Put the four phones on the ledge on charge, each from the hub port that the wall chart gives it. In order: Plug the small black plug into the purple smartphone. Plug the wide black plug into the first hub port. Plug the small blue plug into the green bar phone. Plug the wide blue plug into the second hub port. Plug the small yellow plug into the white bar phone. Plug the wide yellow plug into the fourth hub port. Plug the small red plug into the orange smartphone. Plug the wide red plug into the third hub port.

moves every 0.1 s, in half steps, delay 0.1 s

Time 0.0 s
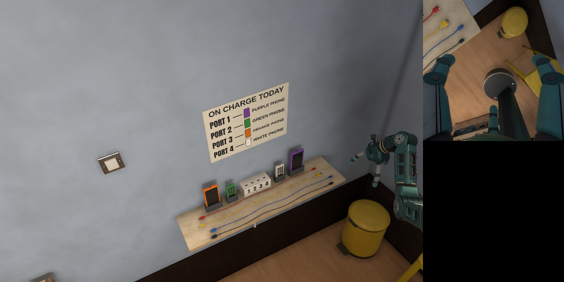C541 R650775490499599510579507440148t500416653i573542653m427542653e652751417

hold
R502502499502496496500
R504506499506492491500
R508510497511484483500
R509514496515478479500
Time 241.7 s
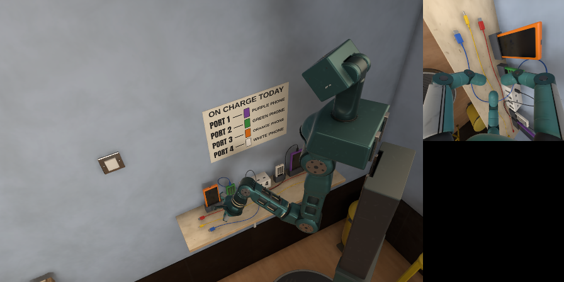C541 R484791463473579556543458580030t500477636i520512636m480512636e563763421

R475516497459522515500
R475518497458522513500
R475518497458522513500
R477518498457522511500
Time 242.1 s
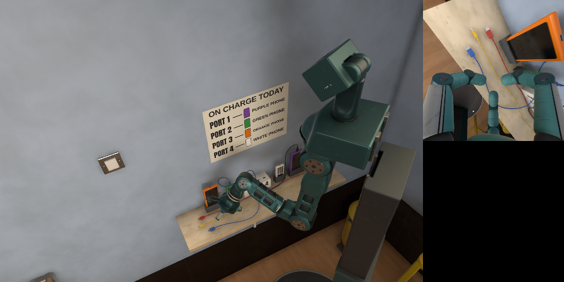C541 R477796462472591532561491579030t500477636i520512636m480512636e558763424

R479518497459522510500
R479520497458522508500
R479524497458522508500
R480526499458522508500
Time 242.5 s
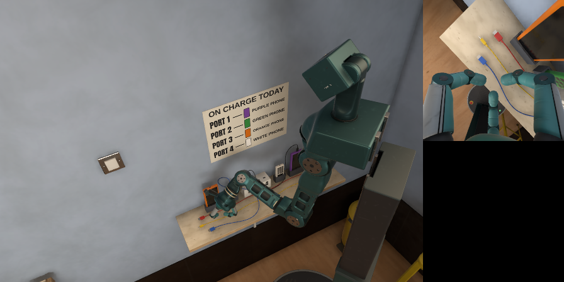C541 R473800460469595511571515568030t500477636i520512636m480512636e555762428

R480530499461522506500
R481536496466518506500
R480540494470516505500
R480544494479512504500
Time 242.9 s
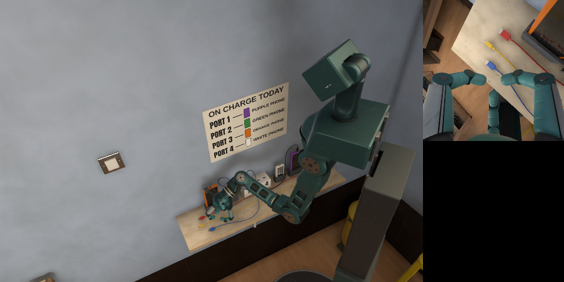C541 R468807459464592486580538547030t500477636i520512636m480512636e552762431

R481544493489506502500
R485538491
R488528493
R495514496
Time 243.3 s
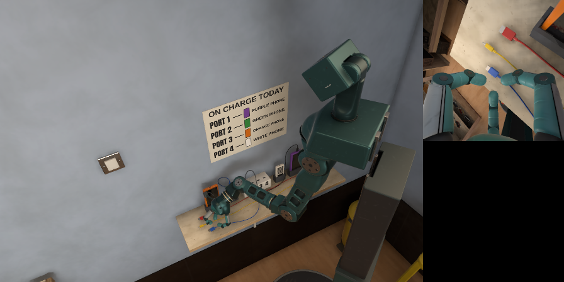C541 R464816457463591480581542541030t500477636i520512636m480512636e550761433

hold
hold
hold
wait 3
R493514497500502500500
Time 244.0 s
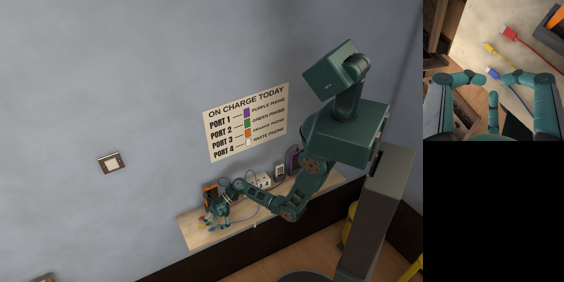C541 R464817457463591481581542541030t500477636i520512636m480512636e549761433

R488526493
R487530492500502500500
R488526493
R490520495500502500500
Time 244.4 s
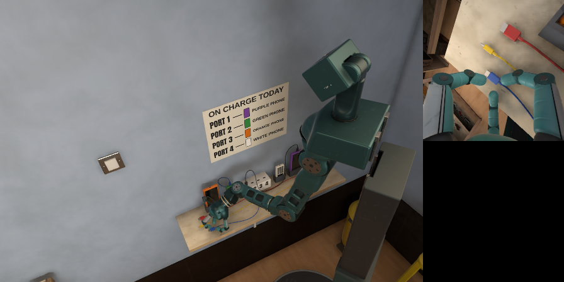C541 R462822456462591481582542540030t500477636i520512636m480512636e548760433

R493514497
R497506499
R499502498
hold
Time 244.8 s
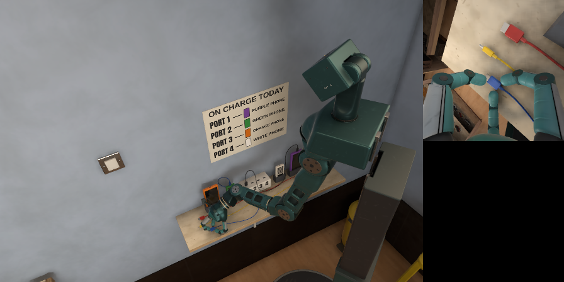C541 R461824455462591482582542539030t500477636i520512636m480512636e547760434

R500502500500500500500i500500501
R500502500t500503500i498499500m502499500
Rt500505500i496498500m504498500
R499504498t500505500i496498500
Rt500504500i496498500m504498500
Rt500503500i496498500m504498500
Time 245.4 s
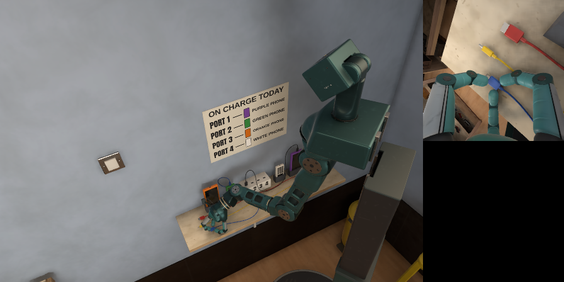C541 R461824455462591482582542539024t500481636i518511636m482510636e547760434

Rt500503500i496498500m504498500
Rt500504500i496498500m504498500
Rt500504500i500500499m500500499
Rt500504500i500500499m500500499
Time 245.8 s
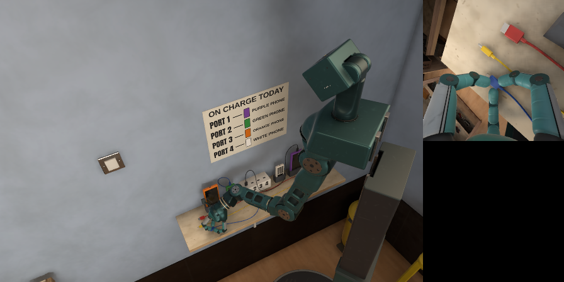C541 R460824455462591482582542539017t500485636i516509637m485508637e547760434

Rt500504500
Rt500504500
Rt500504500
Rt500504500
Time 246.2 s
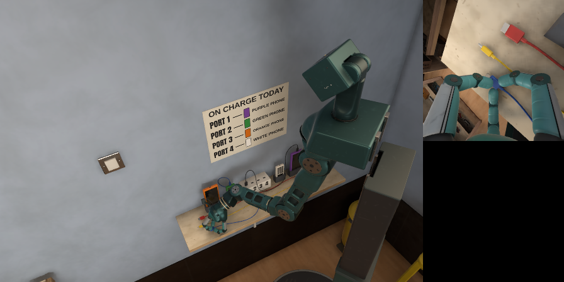C541 R460824455462591482582542539014t500490636i516509636m485509636e547760434

Rt500504500
Rt500504500
Rt500504500
Rt500504500
Rt500504500
Rt500504497i492496495m508496495
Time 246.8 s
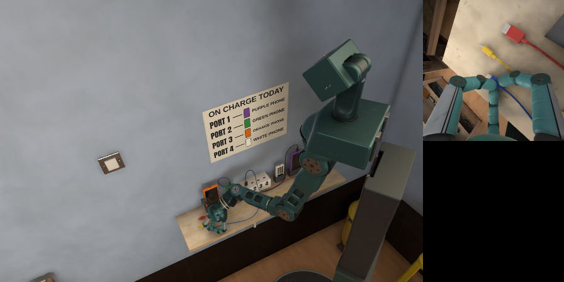C541 R460824455462591482582542539009t500497636i516509636m485508636e547760434

Rt500509492i485491489m515491489
Rt500515492i481489485m518489485
Rt500516488i481489486
Rt500515487i487492491m513493491
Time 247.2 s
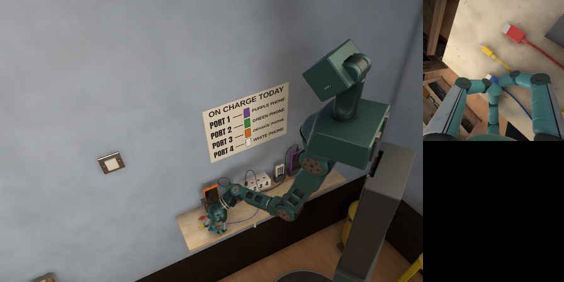C541 R460824455462591482582542539013t500510628i516509636m486508636e547760434

Rt500514485
Rt500512485
Rt500508490
hold
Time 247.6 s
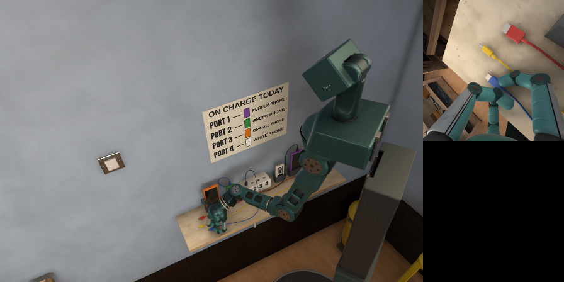C541 R460824455462591482582542539025t500527609i516509636m486508636e547760434

hold
hold
hold
R506492501
R507474500500500500500
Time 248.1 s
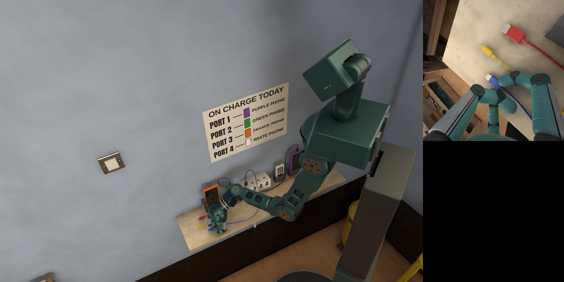C541 R460824455462591482582542539026t500529606i516509636m486508636e547760434

R507448500
R510428501503500501500
R517418511517496504500
R521416522532490505500
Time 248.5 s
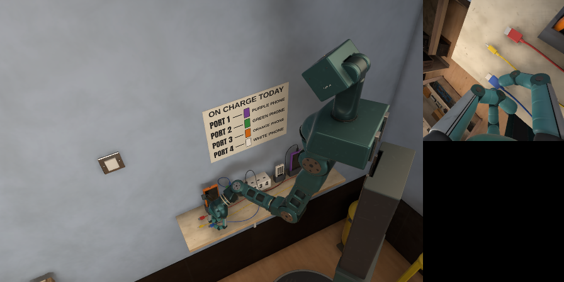C541 R462814455462591483582542540026t500530606i517510637m486508636e550761432

R523426532540488507500
R524438537545488507500
R525448539548488504500
R526452540550490503500
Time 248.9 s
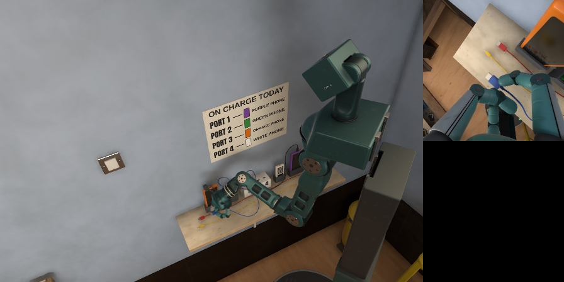C541 R467799462458591505576533556026t500530606i517510637m486508636e555762428

R529456541549490502500
R531460540548490500500
R532462541548490497500
R534464542549492494500
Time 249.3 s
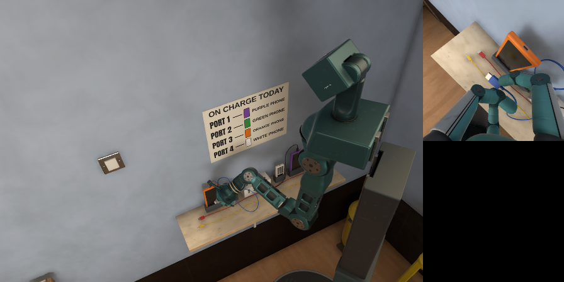C541 R473789471455583533571511570026t500529606i517510637m486508636e560763424

R536466544548492493500
R537468543548492490500
R539472541548492486500
R542476542547494484500
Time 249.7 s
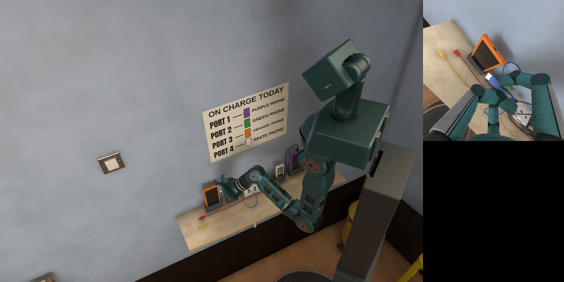C541 R480781481455569557566482573026t500530606i517510637m486508636e564763421

R544484543545494481500
R544490543542494477500
R546496542542492473500
R546502542541492471500
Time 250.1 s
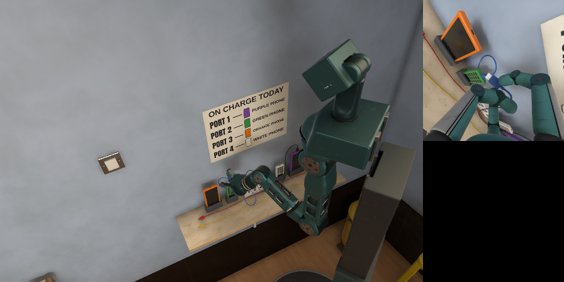C541 R490777491460553575557451565026t500529606i517510637m486508636e567763417

R548512540537492469500
R547520539535492465500
R549530535531490463500
R546536530529490460500
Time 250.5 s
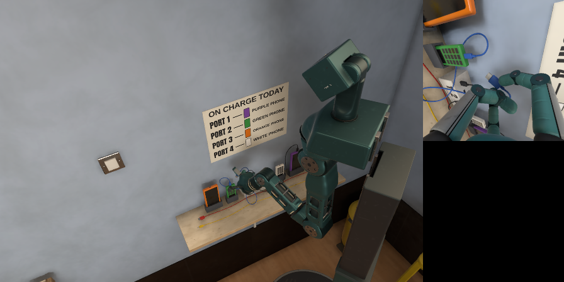C541 R500778500465539585539423551026t500530606i517510637m487508636e570763414

R546544527526488459500
R545552521524486460500
R546558515520484461500
R542562506517482463500
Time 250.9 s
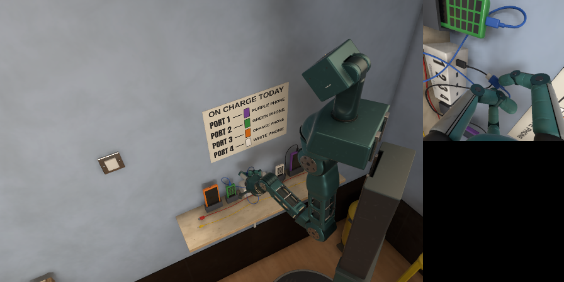C541 R510787506467531589510407536026t500530606i517510637m487508636e573762410

R536564500512484471500
R527562501505488478500
R512548511498496487500
R496530524494500494500
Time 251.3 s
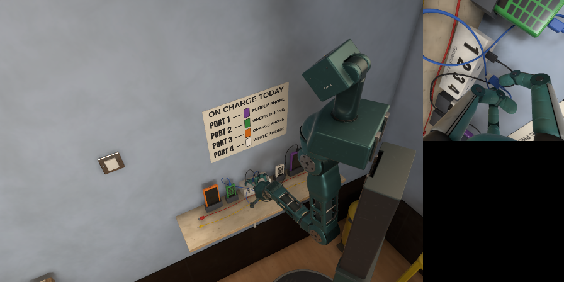C541 R517799507463530588487405527026t500529606i517510637m487508636e574761407

R491514527
R491502523
R493498512
R498498504502500499500
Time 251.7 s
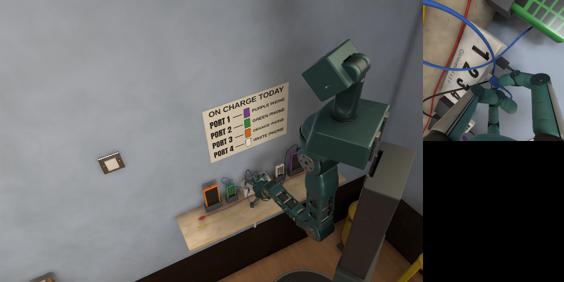C541 R516805511463534587482406530026t500530606i517510637m487508636e570762411

hold
hold
hold
hold
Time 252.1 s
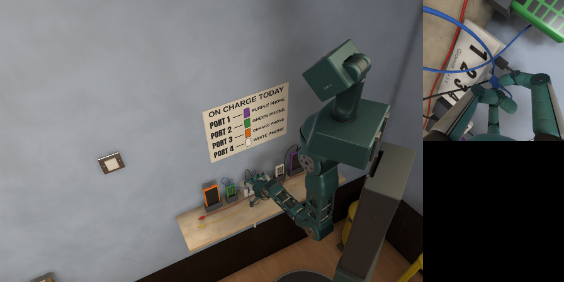C541 R516804512464534587482406529026t500529606i517510637m487508636e570762412

hold
hold
hold
R500500500508500497500
R501502502514500496500
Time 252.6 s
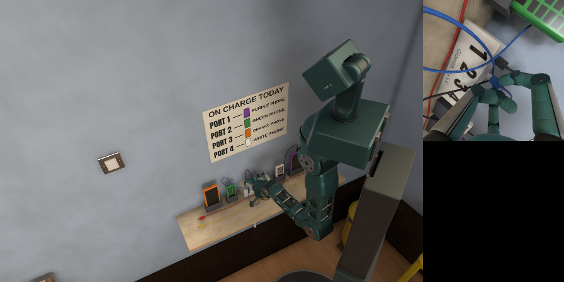C541 R516804512464534587482406529026t500530606i517510637m487508636e570762412

R503504501511500498500
hold
R500502500
R500502500
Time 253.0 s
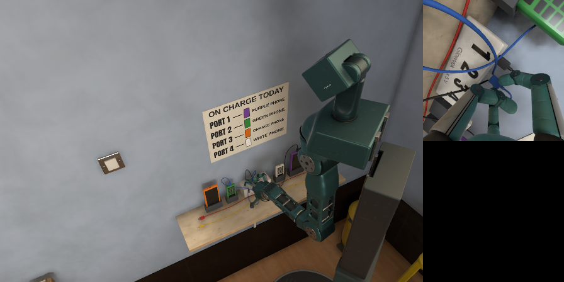C541 R516805512464528589480405523026t500529606i517510637m487508636e571762411

hold
R500502500
hold
hold
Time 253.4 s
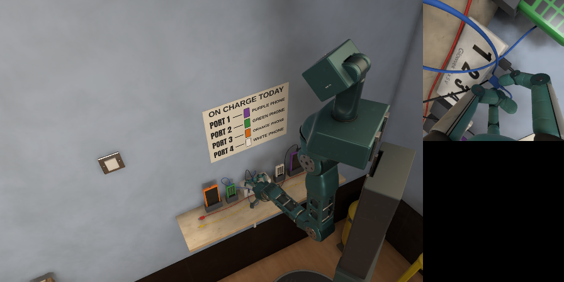C541 R516805512464528589480405523026t500530606i517510637m487508636e571762411

hold
hold
hold
R498498501
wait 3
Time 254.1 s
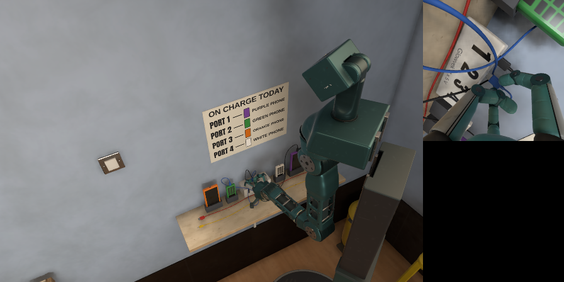C541 R516805512464528589480405523026t500529606i517510637m487508636e571762411

R501502502
hold
R500502500
hold
R500502500
R500504500
hold
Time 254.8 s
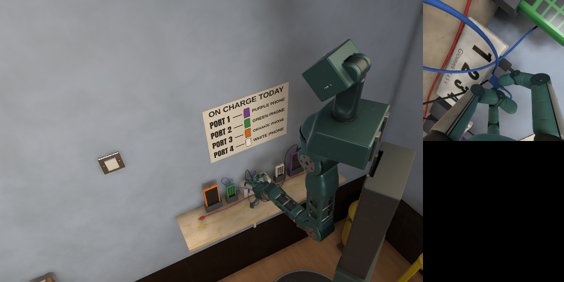C541 R516805512464528589480405523026t500530606i517510637m487508636e571762411

R500502500
R500504500
hold
hold
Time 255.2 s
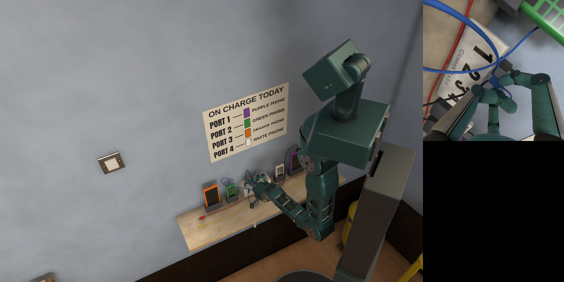C541 R516806512464528589481404522026t500529606i517510637m487508636e571762411

hold
hold
R502500499
R501498497
hold
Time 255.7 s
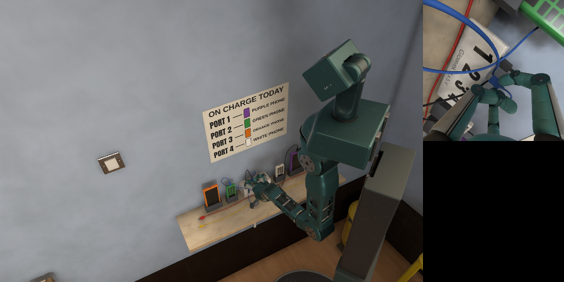C541 R516806512464528589480405522026t500530606i517510637m487508636e571762411

hold
hold
hold
hold
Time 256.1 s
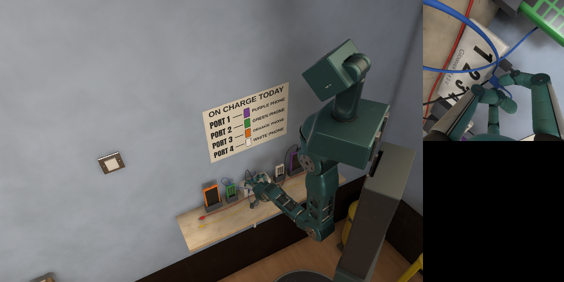C541 R516806512464529589480405523026t500529606i517510637m487508636e571762411

hold
R500502500
hold
R500504500
hold
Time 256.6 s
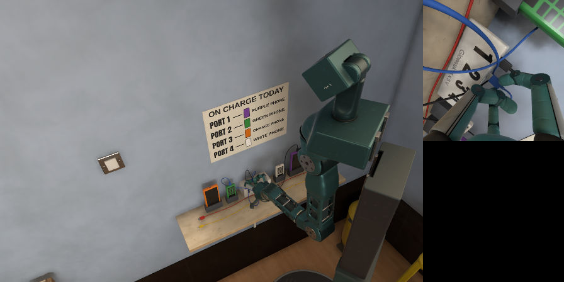C541 R516806512464528589480405523026t500530606i517510637m487508636e571762411

hold
hold
hold
R502500499
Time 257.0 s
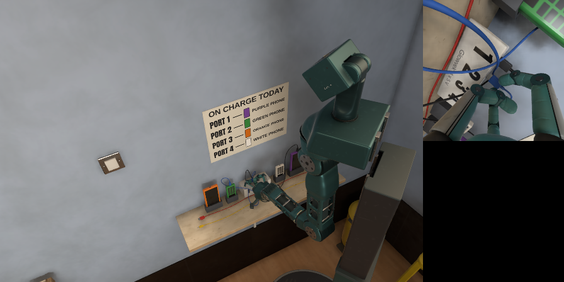C541 R516806512464528589481404522026t500529606i517510637m487508636e571762411

R502498499
R500496500501496497500
R500496500501492494500
hold
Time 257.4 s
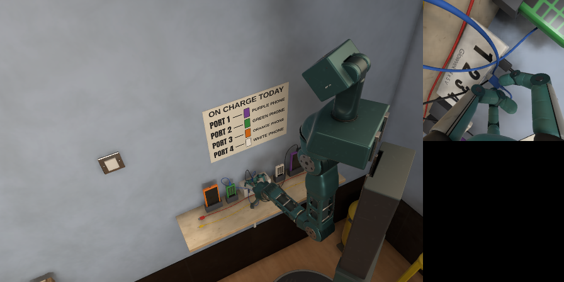C541 R516805512463529588479405522026t500530606i517510637m487508636e571762411

R501498502
R501498502
hold
hold
R498500501
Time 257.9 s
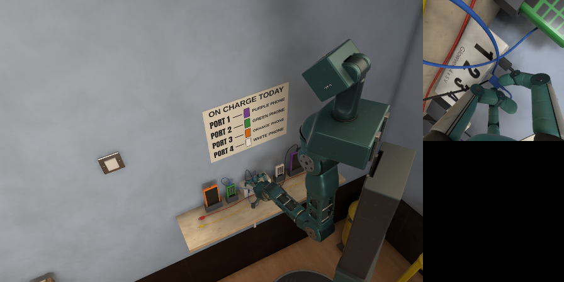C541 R516805512462529588477405521026t500530606i517510637m487508635e571762411

hold
hold
R498502501
hold
hold
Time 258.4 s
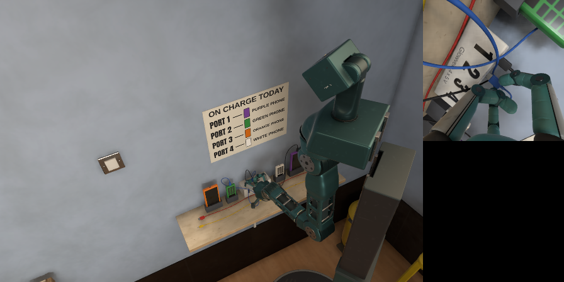C541 R516805512462529588477405521026t500530606i517510637m487508635e571762411

hold
R502502499
hold
R500504500499500498500
hold
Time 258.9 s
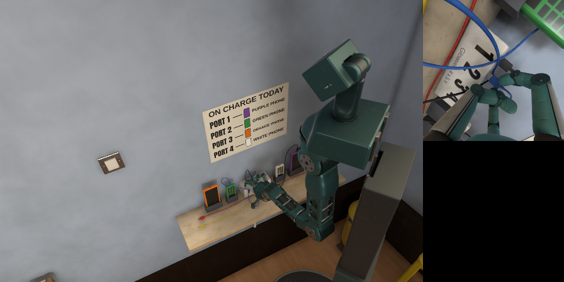C541 R516806512462529588477405521026t500530606i517510637m487508635e571762411

hold
R499504498
hold
hold
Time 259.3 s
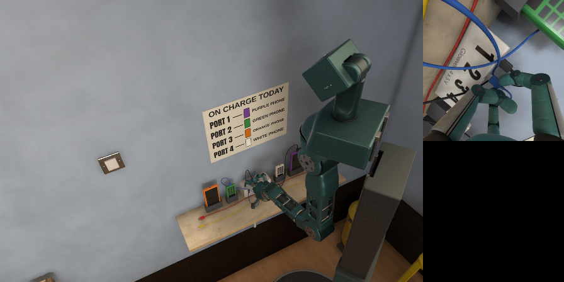C541 R516806512462529588477405521026t500530606i517510637m487508636e570762411

hold
hold
R500504500t500476527i493496496m505497498
Rt500475528i485491489m513493491
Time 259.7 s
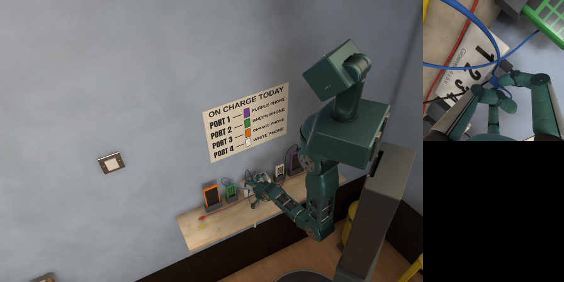C541 R516806512462529588477405521026t500530606i517510637m487508636e570762411

Rt500485516i478487481m520488483
Rt500503495i476486478m522487479
hold
hold
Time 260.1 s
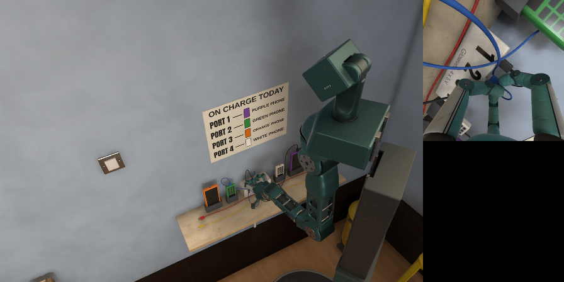C541 R516806512462529588477405522015t500513626i517510637m487508636e570762411

R500504500t500501500
Rt500499502
Rt500514483
hold
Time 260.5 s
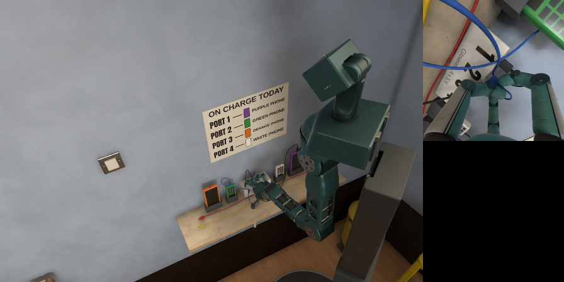C541 R516806512462529588477405521017t500515624i517510637m487508636e570762411

hold
Rt500504495
hold
hold
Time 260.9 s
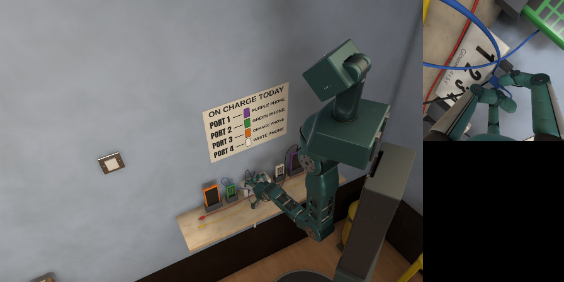C541 R516806512462529588477405521026t500530607i517510637m487508636e570762411

hold
hold
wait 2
R500506500
R500508500
